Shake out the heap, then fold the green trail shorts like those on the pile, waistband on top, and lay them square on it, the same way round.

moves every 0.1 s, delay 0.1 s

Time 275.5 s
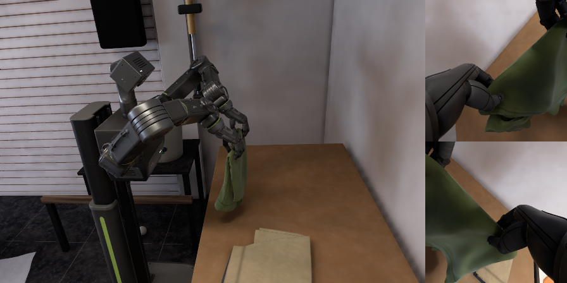C526 R505645504500600499599500487005t515535602i517553605m503552604r489550603l477549592e451582439 L513645541500600500404500529001t515463602i516448606m503450605r489455602l477455592e477593623

B500431500
B500434499
B500438499
B500443500
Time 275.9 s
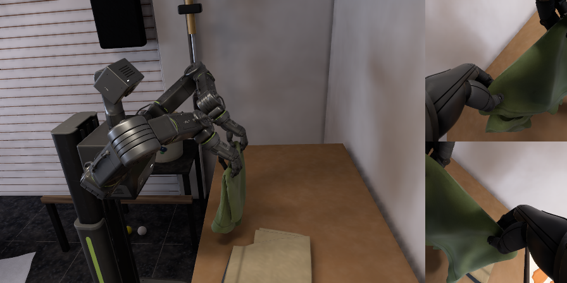C526 R501645475500600500599500486005t515535602i517553605m503552604r489550603l477549592e447582411 L509645512500600500404500529001t515463602i516448606m503450605r489455602l477455592e473593594

B500448500
B500455500
B500463500
B500471500
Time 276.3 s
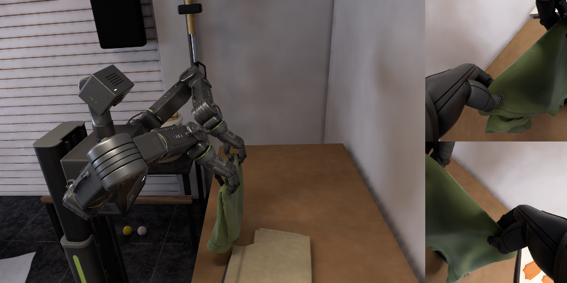C526 R498645452500600500599500486005t515535602i517553605m503552604r489550603l477549592e444582389 L506645490500600500404500529001t515463602i516448606m503450605r489455602l477455592e470593572

B500480500
B500489500
hold
hold
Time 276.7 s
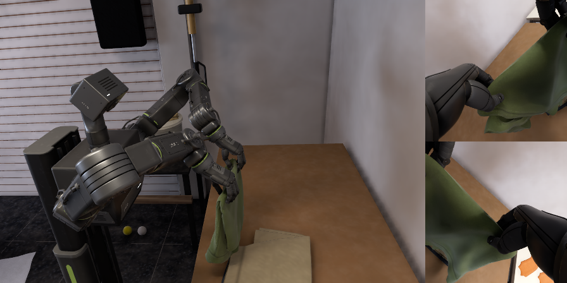C526 R497645443500600500599500486005t515535602i517553605m503552604r489550603l477549592e443582380 L505645481500600500404500529001t515463602i516448606m503450605r489455602l477455592e469593564

hold
hold
hold
hold
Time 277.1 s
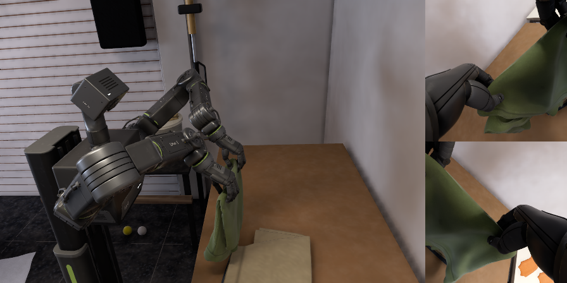C526 R497645444500600499599500486005t515535602i517553605m503552604r489550603l477549592e443582380 L505645482500600500404500529001t515463602i516448606m503450605r489455602l477455592e469593563

hold
hold
hold
hold
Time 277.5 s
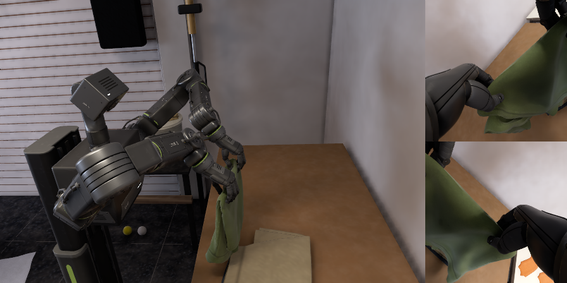C526 R497645444500600500599500486005t515535602i517553605m503552604r489550603l477549592e443582380 L505645481500600500404500529001t515463602i516448606m503450605r489455602l477455592e469593563

hold
hold
hold
R498499500 L498499500
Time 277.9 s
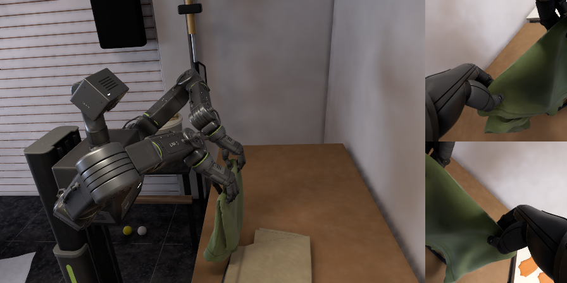C526 R497645444500600500599500486005t515535602i517553605m503552604r489550603l477549592e443582380 L505645481500600500404500529001t515463602i516448606m503450605r489455602l477455592e469593563

R496499501 L496499501 B502500500
R493499501 L493499501 B505500500
R490499502 L491499502 B508500500
R488500502 L488500502 B511500500
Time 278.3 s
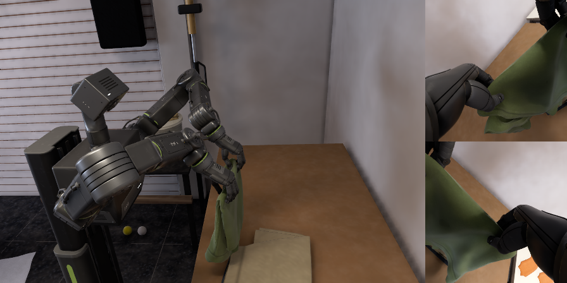C526 R497645444500600500599500486005t515535602i517553605m503552604r489550603l477549592e444582380 L505645482500600500404500529001t515463602i516448606m503450605r489455602l477455592e470593563

R485499502 L485499503 B513500500
R483499503 L483499503 B514500500
R481499503 L481499503 B515500500
R480499504 L480499503 B515500500
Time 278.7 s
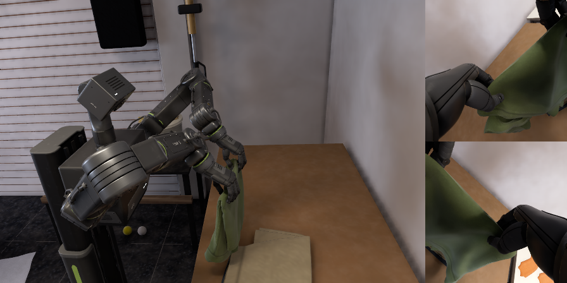C526 R498645444500600500599500486005t515535602i517553605m503552604r489550603l477549592e447582378 L506645481500600500404500529001t515463602i516448606m503450605r489455602l477455592e473592564

R481499503 L481499504 B515500500
R482499503 L482499503 B514500500
R484499503 L484499503 B512500500
R486499502 L486499502 B510500500
